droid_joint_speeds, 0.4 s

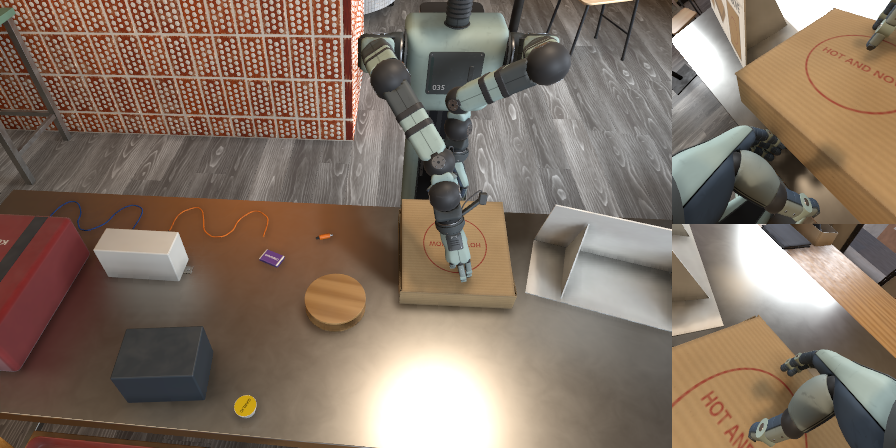R joints 109 -4 33 65 21 -28 -5, 576 16 94, -41 19 -89, 91 18 -38, 72, tips 12 -2 104, 20 81 105, 5 85 105, -8 33 56. L joints 115 -4 62 125 61 5 125, 345 -16 88, 18 -58 -80, -13 -82 56, 70, tips 13 2 104, 17 -80 105, 3 -81 105, -10 -81 102. Torso joints 794. Base. Camera 1387 -186 1016, -70 -9 -71, -9 100 -4

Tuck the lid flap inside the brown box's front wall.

[0.01, 0.00, 0.00, 0.01, 0.00, 0.00, 0.00, 0.13, 0.000, 0.000, 0.000, 0.000, 0.000, 0.000, 0.000, -0.010, 0.001, 0.000, 0.000, 0.000, -0.01, 0.09, 0.00, -0.14, 0.01, -0.07, -0.21, 0.13, 0.000, 0.000, 0.000, 0.001, 0.000, 0.002, 0.000, 0.000, 0.000, 0.000, 0.000, 0.000, -0.001, 0.000, 0.000, 0.000]
